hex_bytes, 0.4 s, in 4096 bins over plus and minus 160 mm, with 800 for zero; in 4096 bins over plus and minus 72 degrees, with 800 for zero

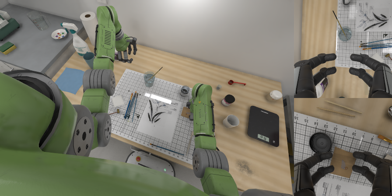R 288 797 317, 12 99 -1, -8 0 -100, 44, tips 18 -30 131, 18 30 131, -18 30 131, -18 -30 131. L -93 589 580, 31 95 0, -33 11 -94, 30, tips 18 23 131, 18 -23 131, -18 -23 131, -18 23 131. Camera 1601, 0 88 47, 100 0 0

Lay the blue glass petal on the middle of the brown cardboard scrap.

85380A519800800800A59800800800800800800800800800800800800800800800800800800C34800800800800800800800800800800800800
